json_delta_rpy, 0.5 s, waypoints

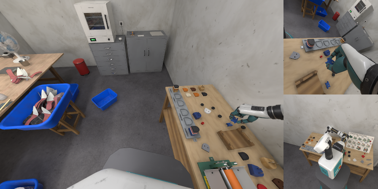R 419 -474 216, 0 0 -100, 55 84 0, 7, tips 15 32 124, 15 64 125, 7 45 62, -10 43 56, -22 42 51. Base. Camera 70 7 727, 65 13 -75, 19 -98 -1

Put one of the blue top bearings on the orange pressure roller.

{"arm": {"position": {"x": -2.9, "y": 2.7, "z": 2.5}, "rotation": {"roll": -0.2, "pitch": -0.2, "yaw": 0.0}, "grip": 0.00, "thumb": {"thumb_x": 1.5, "thumb_y": 14.8, "thumb_z": -4.9}, "index": {"index_x": 2.1, "index_y": -13.5, "index_z": -4.1}, "ring": {"ring_x": 0.3, "ring_y": -0.6, "ring_z": 0.1}, "little": {"little_x": 0.4, "little_y": 0.0, "little_z": -0.1}}, "base": {"forward": -40.4, "left": 59.9, "turn_left": -10.4}}
